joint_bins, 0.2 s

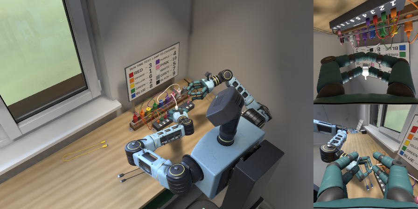R joints 8 51 14 119 121 -73 44, 431 -196 318, 25 94 -22, 97 -26 0, 31, tips 19 -24 131, 19 24 131, -19 23 131, -19 -24 131. L joints 72 12 -95 112 4 -76 -10, 481 -131 179, 82 -41 -39, 47 88 8, 0, tips 19 6 108, 19 -7 108, -19 -14 109, -19 14 109. Torso joints 677. Base. Camera -286 624 1294, 56 -44 -70, -64 -77 -2

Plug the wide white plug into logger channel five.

128 127 127 128 130 125 126 70 128 128 128 128 128 128 128 128 128 128 128 128 141 139 145 128 198 141 81 1 128 128 128 128 128 128 128 128 128 128 128 128 128 128 128 128
